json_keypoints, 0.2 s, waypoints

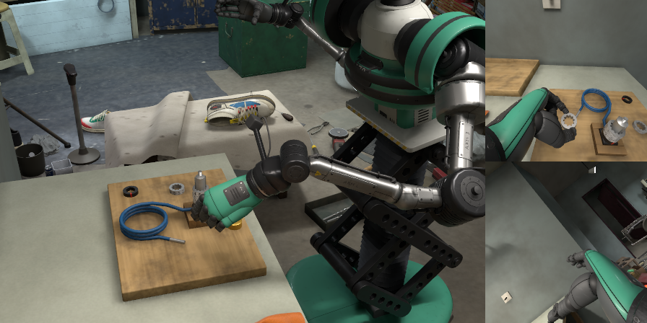R 267 -433 1094, 77 63 0, 59 -72 36, 96, tips 15 -12 123, 21 106 124, 4 106 125, -13 107 122, -28 104 102. L 608 205 914, 10 -59 -80, -98 -18 1, 18, tips 15 -23 124, 15 -68 126, 7 -44 64, -10 -40 58, -21 -41 52. Base. Camera 920 1068 1583, -35 -78 -52, -91 41 0
{"right": {"points": [173.9, -509.0, 1094.0, 232.2, -391.0, 1072.9, 301.1, -474.7, 1114.2], "thumb": [14.9, -12.0, 123.1], "index": [21.1, 105.6, 124.2], "middle": [3.9, 106.3, 125.3], "ring": [-12.6, 106.7, 121.6], "little": [-28.1, 104.4, 102.2]}, "left": {"points": [595.6, 276.6, 1009.6, 588.8, 202.0, 914.0, 626.2, 208.7, 913.6], "thumb": [15.2, -23.5, 124.4], "index": [14.8, -68.5, 125.8], "middle": [6.6, -44.4, 64.0], "ring": [-9.6, -40.4, 57.9], "little": [-21.4, -40.7, 52.3]}, "base": [0.0, 0.0, 0.000]}

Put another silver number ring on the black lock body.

{"right": {"points": [173.7, -509.2, 1094.1, 232.0, -391.2, 1073.1, 301.0, -474.9, 1114.3]}, "left": {"points": [612.8, 216.6, 1061.8, 585.5, 149.1, 965.7, 608.4, 144.6, 965.2], "thumb": [16.3, -30.4, 123.4], "index": [16.0, -60.4, 123.8], "middle": [6.6, -44.1, 65.1], "ring": [-10.6, -43.0, 56.8], "little": [-20.8, -40.6, 52.7]}, "base": [0.0, -0.6, 0.000]}
